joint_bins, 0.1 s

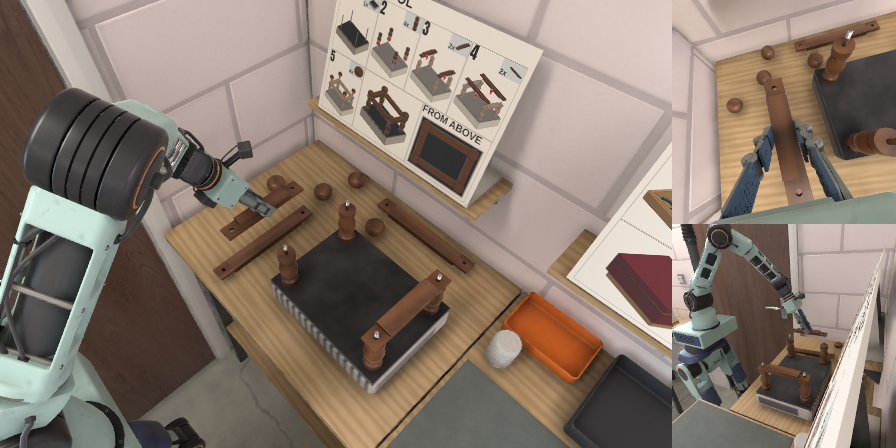R joints 7 36 49 118 -85 40 -80, 527 231 176, 51 0 -86, 2 -100 1, 35. Torso joints 416. Base. Camera 215 -357 924, 42 46 -79, 73 -68 -1

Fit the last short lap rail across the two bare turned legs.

140 121 131 129 138 123 112 0 128 128 128 128
